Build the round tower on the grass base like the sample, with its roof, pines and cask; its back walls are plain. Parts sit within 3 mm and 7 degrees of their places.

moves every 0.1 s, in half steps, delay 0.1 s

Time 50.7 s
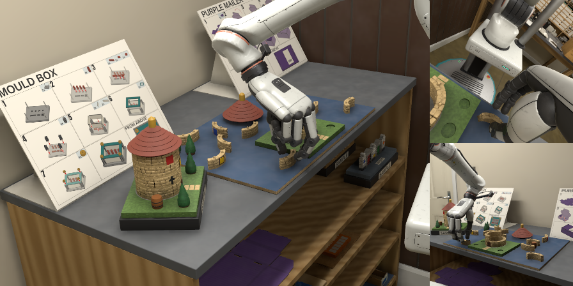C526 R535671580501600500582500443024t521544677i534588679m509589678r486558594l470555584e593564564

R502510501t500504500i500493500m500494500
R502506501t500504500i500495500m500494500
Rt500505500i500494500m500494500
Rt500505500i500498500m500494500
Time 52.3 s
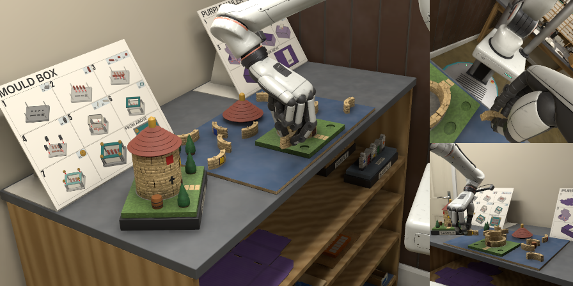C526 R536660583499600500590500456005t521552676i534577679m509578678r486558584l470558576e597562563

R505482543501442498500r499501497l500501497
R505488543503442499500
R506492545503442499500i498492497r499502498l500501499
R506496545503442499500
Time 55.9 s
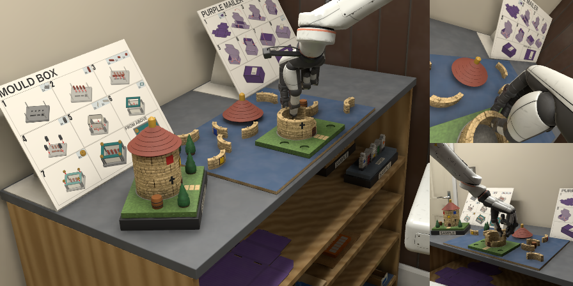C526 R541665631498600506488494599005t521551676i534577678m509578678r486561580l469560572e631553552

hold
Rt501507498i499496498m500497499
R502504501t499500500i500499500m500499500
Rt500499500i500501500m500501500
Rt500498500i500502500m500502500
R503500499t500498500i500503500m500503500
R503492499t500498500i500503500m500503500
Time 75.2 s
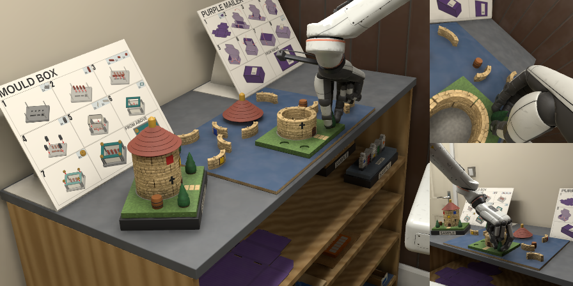C526 R565672626500600502542498591017t520546677i534583678m508585678r485561580l469559573e633553551

Ri500502500m500502500l501500500
R501500498t500498500i500503500m500503500l501500500
R501492498t501494500i500508500m500505500r500499502l501499501
R501470503t501487500i499514500m500511500r500500505l501497504
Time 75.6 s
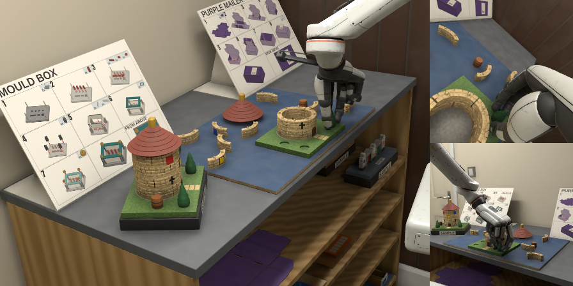C526 R566672626500600502542499591021t520544677i535585679m508588678r485561580l469559573e633553551

R498448512502498501500t501490500i499513500r500499506l501497505
R485442546500492500500t500495500r501495506l501498507
R471456581498484499500m501502500r501496506
R464482606498480499500t500501500r500498506l501500505
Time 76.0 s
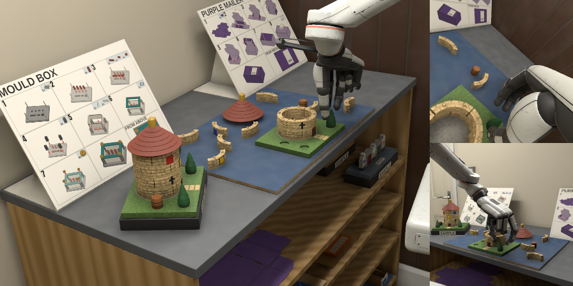C526 R564663630500600502540498592045t521533677i534599678m508598678r486559586l469556578e635553550

R461504614500478500500r500501505
R463520610500480500500r500500503l501500503
R466524601502480501500r500500502
R476528574504486501500l500500501
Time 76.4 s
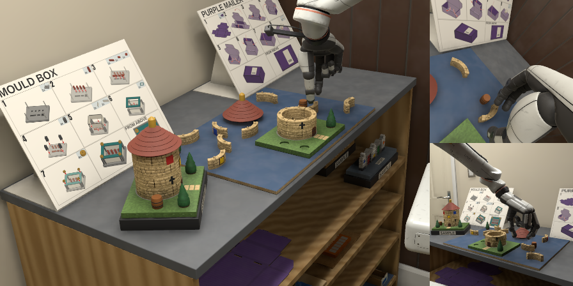C526 R556663653501600499525501597045t521534677i534599678m509599678r486557593l470556584e623554560

R485526546504492501500
R492516521504496501500
hold
hold
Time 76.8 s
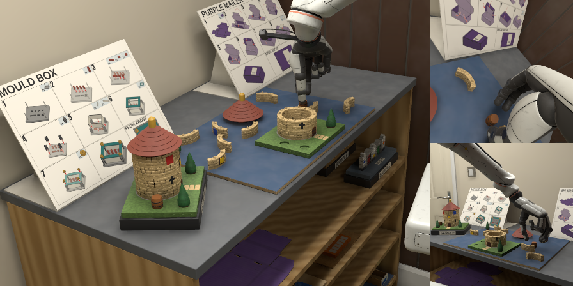C526 R552668665501600499518501598044t521534677i534600678m509599678r486557594l470555585e617556568

hold
R503500499
hold
hold
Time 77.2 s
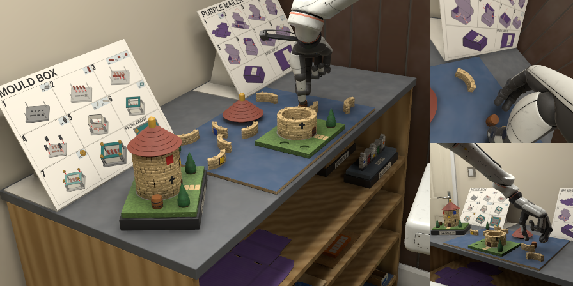C526 R552668665501600500518500598044t521534677i534600678m509599678r486557594l470555585e617556567

R503498497
hold
hold
hold
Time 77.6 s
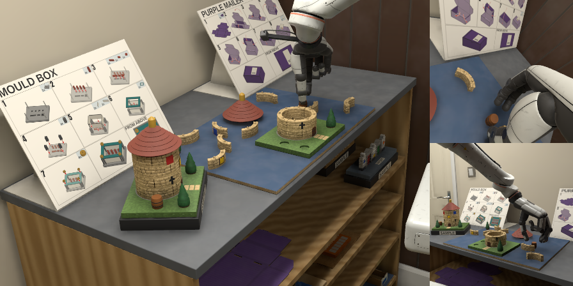C526 R552668664501600500518500598044t521534677i534600678m509599678r486557594l470555585e617556567

R500504500t500506500i500493500m500495500
R500510500
R501514498t500506500i500493500m500495500
R501516498499500502500t500505500i500493500m500495500
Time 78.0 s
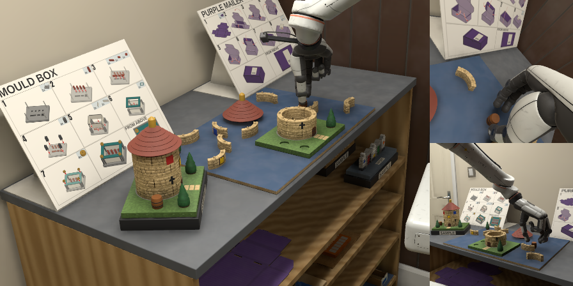C526 R552670665501600500518500598034t521539677i534593679m509594678r486557594l470555585e617556568

R501516498t500505500i500493500m500495500
R503516499t500505500i500493500m500495500
R503512499t500505500i500493500m500495500
R502506501t500505500i500493500m500495500
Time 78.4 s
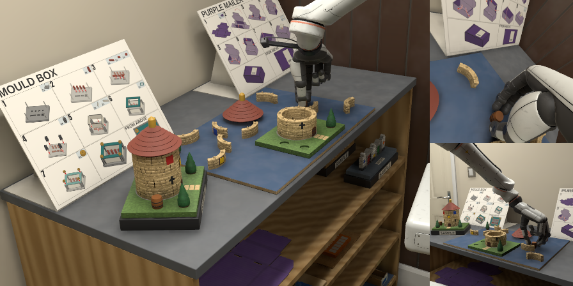C526 R552674664500600499518501598021t522545677i534585679m509589678r486557594l470555585e616557569

Rt500500499i500498499m500495500
Rm500495500
Rt500505499i499495499m500499500
Rt501510498i499494499m500499499r500501497l501500498
